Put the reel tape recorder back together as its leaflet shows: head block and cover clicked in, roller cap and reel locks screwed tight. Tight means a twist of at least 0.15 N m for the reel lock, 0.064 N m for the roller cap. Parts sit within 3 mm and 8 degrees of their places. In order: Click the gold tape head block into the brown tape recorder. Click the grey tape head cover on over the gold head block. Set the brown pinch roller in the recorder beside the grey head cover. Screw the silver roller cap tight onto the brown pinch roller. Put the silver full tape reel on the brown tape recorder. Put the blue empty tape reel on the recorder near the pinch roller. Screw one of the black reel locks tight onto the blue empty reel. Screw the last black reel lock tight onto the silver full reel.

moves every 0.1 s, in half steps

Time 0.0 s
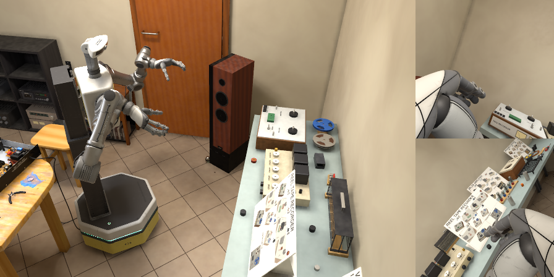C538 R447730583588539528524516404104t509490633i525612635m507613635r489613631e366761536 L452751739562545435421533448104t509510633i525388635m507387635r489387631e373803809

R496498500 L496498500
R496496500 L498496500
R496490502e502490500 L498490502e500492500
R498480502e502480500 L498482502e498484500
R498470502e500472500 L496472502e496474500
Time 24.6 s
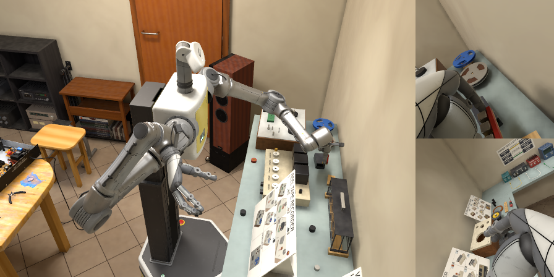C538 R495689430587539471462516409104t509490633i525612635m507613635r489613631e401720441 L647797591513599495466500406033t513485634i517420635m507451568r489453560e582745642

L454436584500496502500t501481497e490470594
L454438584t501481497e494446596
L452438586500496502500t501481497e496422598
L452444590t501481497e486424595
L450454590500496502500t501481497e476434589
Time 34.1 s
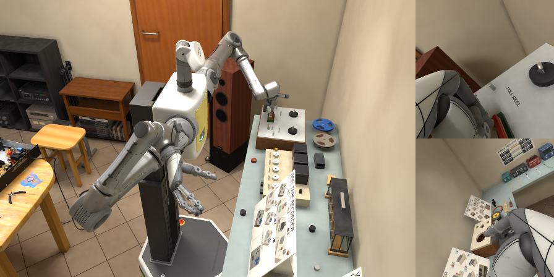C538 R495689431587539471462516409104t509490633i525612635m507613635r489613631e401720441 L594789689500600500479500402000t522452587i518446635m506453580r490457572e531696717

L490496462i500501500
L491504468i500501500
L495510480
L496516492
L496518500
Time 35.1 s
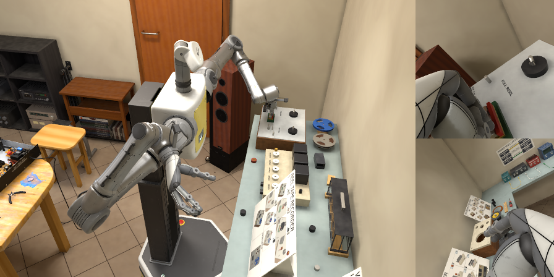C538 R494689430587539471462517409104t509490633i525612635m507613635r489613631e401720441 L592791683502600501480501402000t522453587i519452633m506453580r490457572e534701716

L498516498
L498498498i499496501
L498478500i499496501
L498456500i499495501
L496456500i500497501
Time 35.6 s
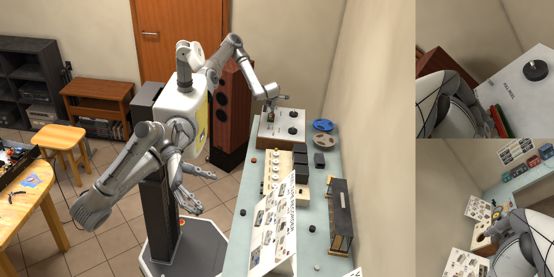C538 R495689431587539471462516409104t509490633i525612635m507613635r489613631e401720440 L593786683500600500479500402000t522453587i519450634m506453580r490457572e532698716

L496476500i500498501
hold
hold
hold
hold
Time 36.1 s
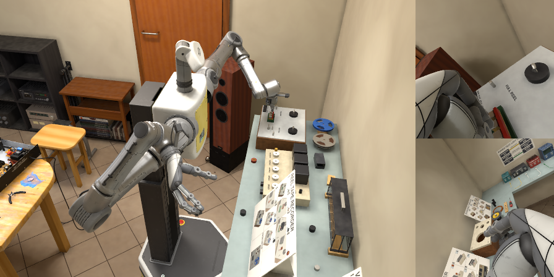C538 R495689431587539471462516409104t509490633i525612635m507613635r489613631e401720441 L592784683500600500479500402000t522452587i519448635m506453580r490457572e532696716

hold
Lt499499508i499491502m500500504
Lt496508531i500472505m499495524
Lt490533545i502458504m499470547
Lt488552535i506454498m500443546
Lt491546515i506472497m501444527
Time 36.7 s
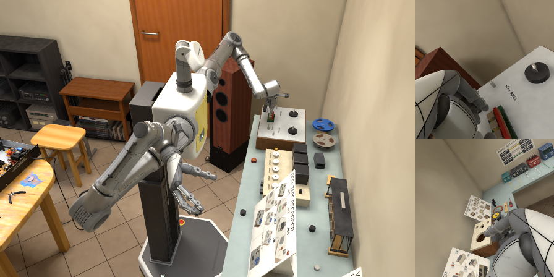C538 R495689431587539471462516409104t509490633i525612635m507613635r489613631e401720441 L592784683500600500479500402051t513482633i521407639m505424628r490457572e532696716

Lt496527500i505481496m501467506
Lt498511498m501485500
hold
L498496500t500499500i501500500m500504500
L498486500t501495500i500504500m500510500
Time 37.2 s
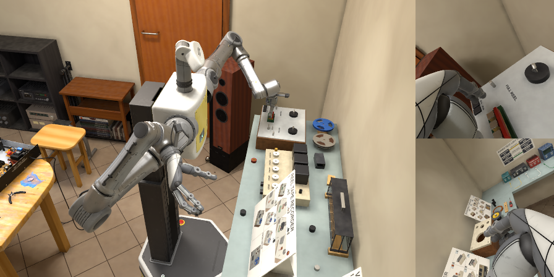C538 R495689431587539471462516409104t509490633i525612635m507613635r489613631e401720441 L592783683500600500479500402104t509509633i526388635m507389635r490457572e532696716

L498476498t501492500i500508500m500512500
L502466492504502498500t501491500i500509499m500511500
L509460484508506494500t501491501i500509500m500505501
L517464473510512490500t501494500i500505500m500504500
L524474463514518489500t500498500i500502500m500501500
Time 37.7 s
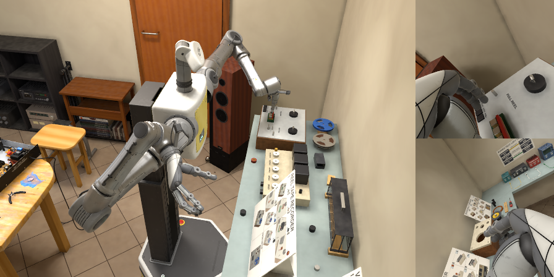C538 R494689431587539471462516409104t509490633i525612635m507613635r489613631e401720441 L595775680504600505475505403078t511496634i526402635m507403635r490457572e533695716

L530488455517522485500t500495500i500503500m500503499r500500499
L534498451517524483500t500499500i500502500m500501500
L534502449515526481500t500496500i500503500m500502500e539552484
L532504449515528481500t500499500i500501500m500499500e537546480
L532504447513528481500m500499500
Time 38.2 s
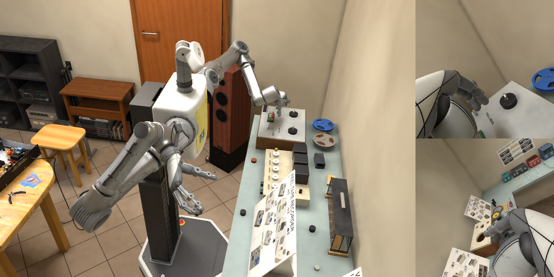C538 R495689431587539471462516409104t509490633i525612635m507613635r489613631e401720440 L605774668521596517457524413071t512493634i526405635m507406635r490457571e543707712

L534504449511528480500
L534504451511528478500
L534504451511528478500
L534504451509528480500r500500501
L534504451507528482500
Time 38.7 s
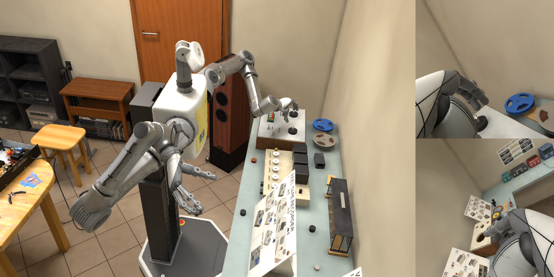C538 R495689431587539471462516409104t509490633i525612635m507613635r489613631e401720440 L614775656540590519443540428072t511493634i526405635m507405635r490457571e549718706

L536504451503528488500
L538504452500526498500e519504485
L542502450500524508500e525494483
L544500450497522516500e529486479
L546498448497522524500
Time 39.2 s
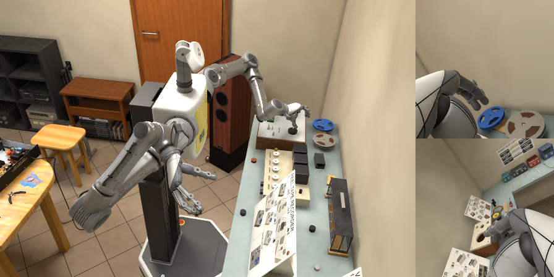C538 R494689431587539471462516409104t509490633i525612635m507613635r489613631e401720440 L625776642546588511429543444072t511493634i526405635m507405635r490457572e555720702

L546498446499522526500
L548498446501522528500
L548500446503522528500
L546502448505524526500
L542508448507524526500e542486458
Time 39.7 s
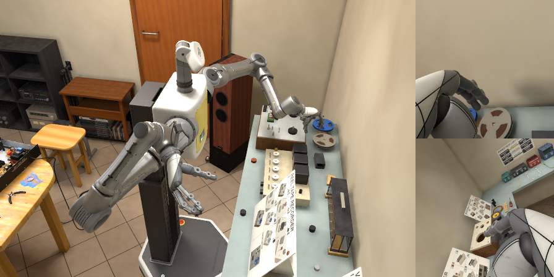C538 R495689431587539471462516409104t509490633i525612635m507613635r489613631e401720441 L639777626522597505410522463072t511493634i526405635m507405635r490457572e566717693

L540516452507524526500
L540524454509524524500
L534536461511524520500
L525548469509526518500
L517566477507530512500
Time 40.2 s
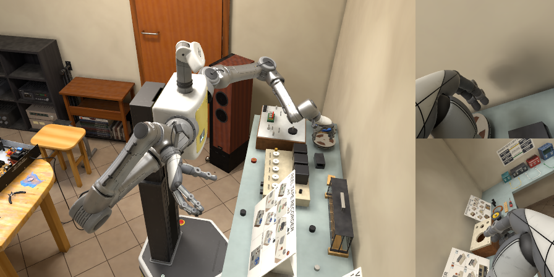C538 R495689430587539471462516409104t509490633i525612635m507613635r489613631e401720441 L648785615502599512401504486072t511493634i526405635m507405635r490457572e575718680

L511578486506532508500e507530480
L502582496502530504500e498534492
L500576502500526500500e492534500
L496560504498518498500
L496538504498512498500
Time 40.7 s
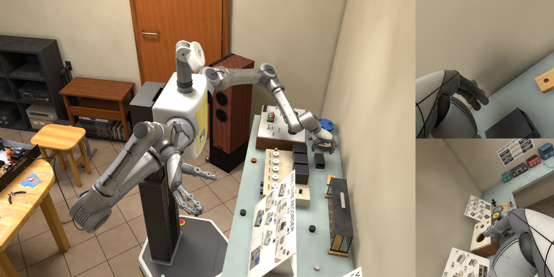C538 R495689431587539471462516409104t509490633i525612635m507613635r489613631e401720441 L650805612501599514401500510072t511493634i526405635m507405635r490457572e575726678

L496518504
hold
hold
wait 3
L498498504
hold
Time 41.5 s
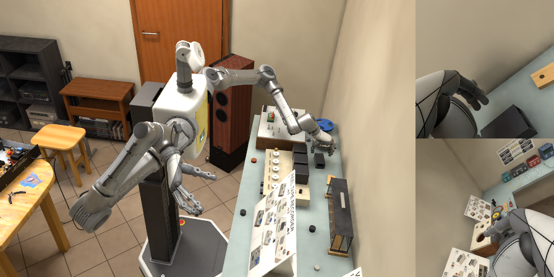C538 R495689431587539471462516409104t509490633i525612635m507613635r489613631e401720441 L650807613502599514401500513072t511493634i526405635m507405635r490457572e575727678

hold
hold
L500508500t501497500i500504500m500504500
L500516500t501495500i500506500m500505500
L500528500m500505500
L500534498t500496500i500502500m500501500r500500499
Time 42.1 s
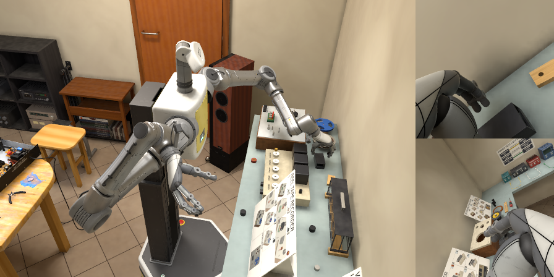C538 R495689431587539471462516409104t509490633i525612635m507613635r489613631e401720441 L650811613502599514401500513063t512489634i526410635m507409635r490457572e575729677

L500536498t500491500i500505500m500504500r500500497
L500532500t500499500i500501500m500501500r500500499
L498524502t500502500r500500501
L498516502i500498500
hold
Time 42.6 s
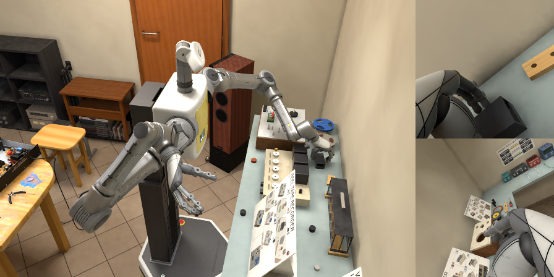C538 R495689431587539471462516409104t509490633i525612635m507613635r489613631e401720441 L650818612502599514401500513060t512487634i526412635m506411635r490457571e574735675

hold
hold
L498498500t501496500i500504500m500503500
Lt501495500i500505500m500505500
Lt501495500i500505500
Lt501496500i500505500m500505500
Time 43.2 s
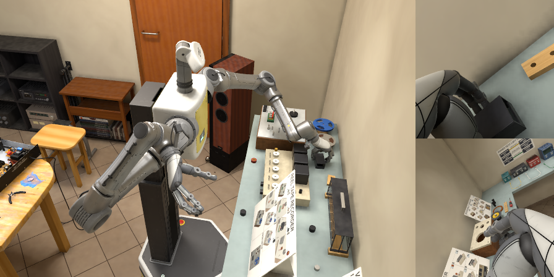C538 R495689431587539471462516409104t509490633i525612635m507613635r489613631e401720441 L650819612502599514401500513052t513483634i526416635m506415635r490456571e574735675

Lt501496500i500505500m500505500
Li500505500m500505500
Lt501496500i500505500m500504500
Lt500497500i500501500m500501500
Lt501488498i499504499m500504499r500500498
Lt502480496i499508498m500507497r500500497
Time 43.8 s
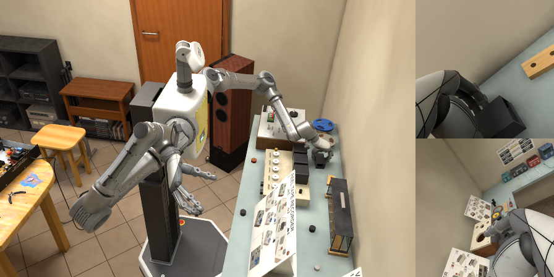C538 R495689431587539471462516409104t509490633i525612635m507613635r489613631e401720441 L650819612502599514401500513044t514480634i526420635m506420635r490456571e574735675

Lt502478495i499510498m500509497r500500497
Lt502478495i499512498m500511497r500500497
Lt501479496r500500497
Lt501479496r500500497
L498496502t501479495r500500497
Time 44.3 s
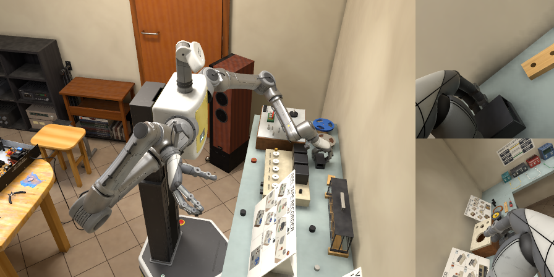C538 R495689431587539471462516409104t509490633i525612635m507613635r489613631e401720441 L650819612502599514401500513042t514479634i526421635m507421635r490456566e574735675

L498486502500502500500t501478495r500499497
L498472502t501478495r500499497e506476504
L498450502t501478495r500499497
L498428500t501478495
L498410500t501478495r499499499
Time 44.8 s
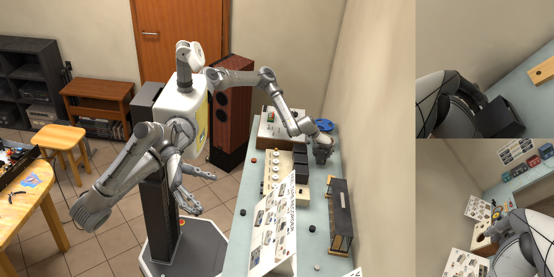C538 R495689431587539471462516409104t509490633i525612635m507613635r489613631e401720441 L650809612502599514401500514042t514479634i526421635m507421635r489455561e575728678

L498396502500502500500t501478495r499498499
L493396512t501478495e499432524
L485402521500502502500t501478495e491430532
L472416537500502502500t501478495e478440541
L462432550500504502500t501478495e466446551
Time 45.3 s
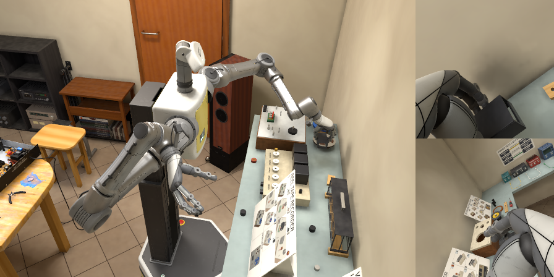C538 R495689430587539471462516409104t509490633i525612635m507613635r489613631e401720441 L647784616502599514401500515042t514479634i526421635m507421635r489453560e572712686

L451452568t501478495e451452562
L443470580500502500500t501478495e439456567
L438484585500502500500t501478495
L436492585t501478495
L434502587500502502500t501478495
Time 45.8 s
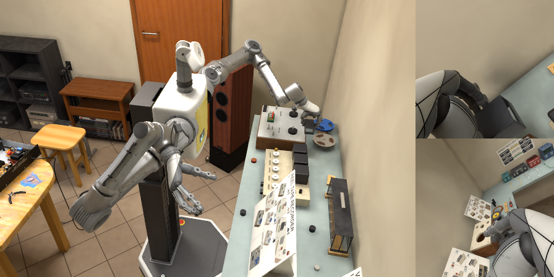C538 R495689431587539471462516409104t509490633i525612635m507613635r489613631e401720441 L632776636503599514402501518042t514479634i526421635m507421635r489453560e555701703

L434500587t501478495
L434500587500502502500t501478495
L434500587500504502500t501478495
L436498587t501478495
L436498585500502500500t501478495
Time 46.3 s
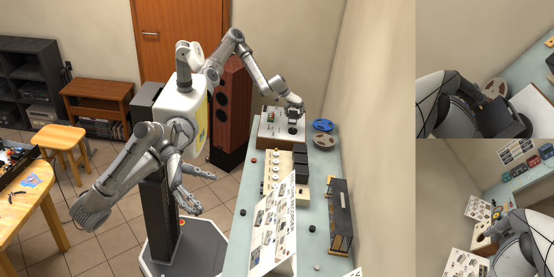C538 R495689431587539471462516409104t509490633i525612635m507613635r489613631e401720441 L617777657503599514402500520042t514479634i526421635m507421635r489453560e532688715

L436502585500502500500t501478495
L434506585t501478495
L438514581500502502500t501478495
L445524576t501478495
L455536560500502500500t501478495
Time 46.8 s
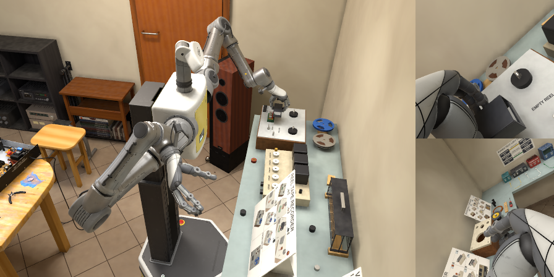C538 R494689431587539471462516409104t509490633i525612635m507613635r489613631e401720440 L599780680503599514402500522042t514479634i526421635m507421635r489453560e515675717

L466542547500502500500t501478495
L479536529t501478495
L489526514t501478495
L494514504t501478495
Lt501478495
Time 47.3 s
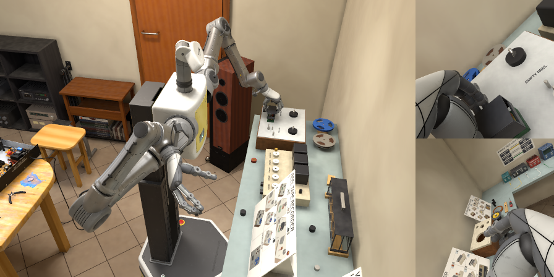C538 R495689431587539471462516409104t509490633i525612635m507613635r489613631e401720440 L594788687503599514403500523042t514479634i526421635m507421635r489453560e514676717

Lt501478495
Lt501478495
Lt501478495
Lt501478495
L500498498t501478495
Lt501478495
Lt501478495
Lt501478495
Lt501478495
Lt501478495
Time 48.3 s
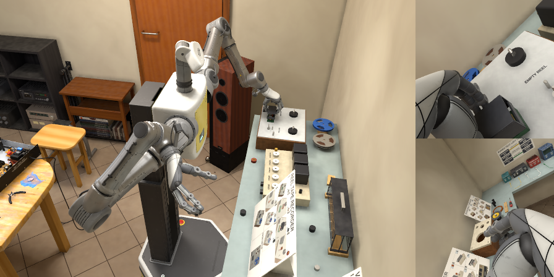C538 R494689431587539471462516409104t509490633i525612635m507613635r489613631e401720440 L594788687503599514403500523042t514479634i526421635m507421635r489453560e515676717

L498500498498500500500t501478495
L498506500t501478495
L500510500498500500500t501478495
L500514500t501478495
L498514500498500500500t501478495
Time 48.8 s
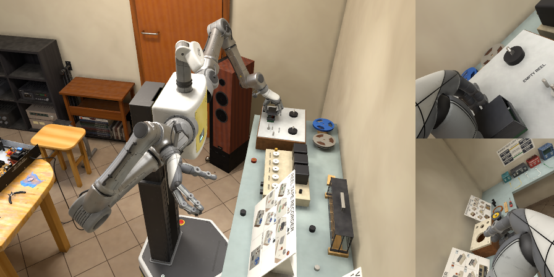C538 R494689431587539471462516409104t509490633i525612635m507613635r489613631e401720440 L594791687503599512403500523042t514479634i526421635m507421635r489453560e516677717

L498512500t501478495
L498508500t501478495
L498508500t501479496
Lt501479496
Lt501479496
Lt501479496
L498504500t501479496
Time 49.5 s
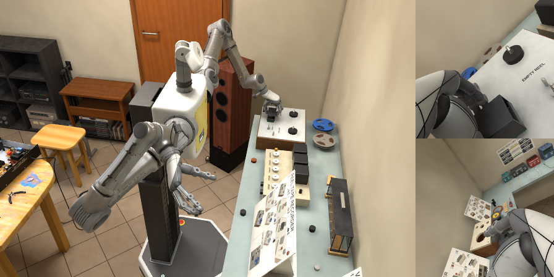C538 R494689431587539471462516409104t509490633i525612635m507613635r489613631e401720441 L594791687503599512403501523042t514478634i526421635m507421635r489453560e516678717

L498496500t501479496
L498490500t501479496
L498484500t501478495
L498482500t501478495
Lt501478495
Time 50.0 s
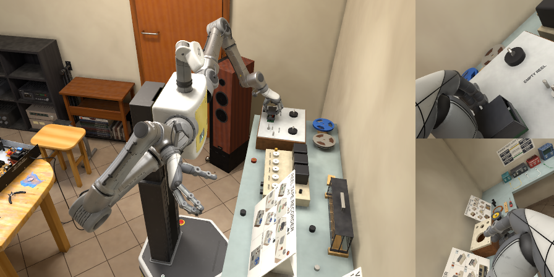C538 R495689431587539471462516409104t509490633i525612635m507613635r489613631e401720440 L594789687503599512403500523042t514479634i526421635m507421635r489453560e515676717

Lt501478495
Lt501478495
Lt501478495
L500500500t501478495
L500504500498498502500t501478495
L498508500t501478495
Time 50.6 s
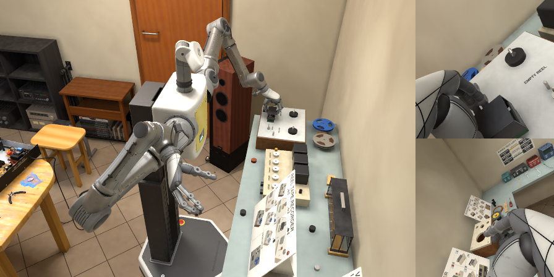C538 R494689431587539471462516409104t509490633i525612635m507613635r489613631e401720440 L594789687502599511402500522042t514479634i526421635m507421635r489453560e515676717

L498512500498500500500t501478495
L500514500498500500500t501478495
L500514500t501478495
L498510500t501478495
Lt501479496
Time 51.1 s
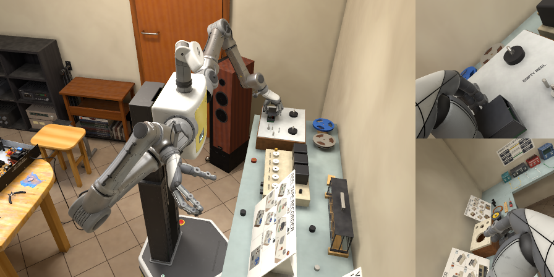C538 R494689431587539471462516409104t509490633i525612635m507613635r489613631e401720441 L594791687502599510402500522042t514478634i526421635m507420635r489453560e516678717

Lt501479496
Lt501479496
Lt501479495
L498504500t501479495
L498496500t501479496
L498490500t501479496
L498484500t501479496
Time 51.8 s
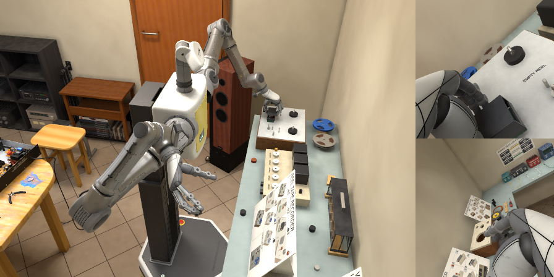C538 R495689431587539471462516409104t509490633i525612635m507613635r489613631e401720440 L594790687502599510402500522042t514479634i526421635m507421635r489453560e516677717

L498484498t501478495
Lt501478495
Lt501478495
Lt501478495
Lt501478495m499510498
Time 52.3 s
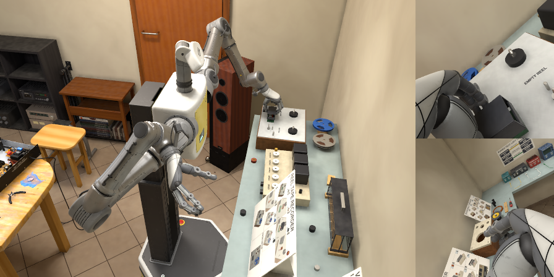C538 R495689431587539471462516409104t509490633i525612635m507613635r489613631e401720440 L594789687502599510402500522042t514479634i526421635m507421635r489453560e515676717

Lt501478495
L500502500t501478495
L500508500t501478495
L500512500t501478495
L500514500t501478495
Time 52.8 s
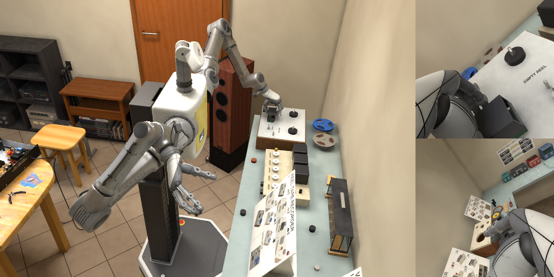C538 R494689431587539471462516409104t509490633i525612635m507613635r489613631e401720440 L594791687502599510402500522042t514479634i526421635m506421635r489453560e516677717

L498512500t501478495
L498510500t501478495
L498510500t501479495
Lt501479495
Lt501479495
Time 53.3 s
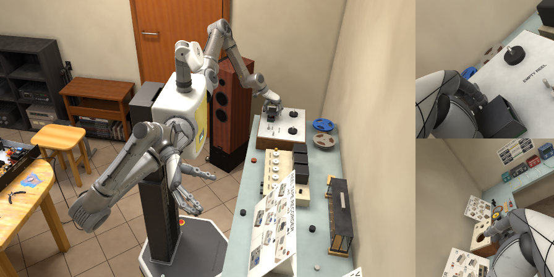C538 R494689431587539471462516409104t509490633i525612635m507613635r489613631e401720441 L594791687503599510402500522042t514479634i526421635m506421635r489453560e516678717

Lt501479495
L498504500t501479495
L498498500t501479495
L498490500t501479495m500510497
L498484500t500479496
L498484498t500479496
